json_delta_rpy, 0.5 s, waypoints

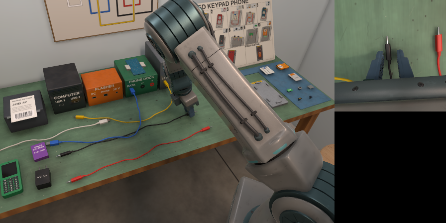R 398 -410 23, -21 -24 -95, -76 65 1, 23. Base. Camera 217 328 718, 25 -69 -68, -92 -39 5

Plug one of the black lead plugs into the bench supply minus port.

{"arm": {"position": {"x": 0.3, "y": -0.4, "z": -10.8}, "rotation": {"roll": 0.0, "pitch": -0.1, "yaw": 0.0}}, "base": {"forward": -0.2, "left": 0.0, "turn_left": 0.0}}
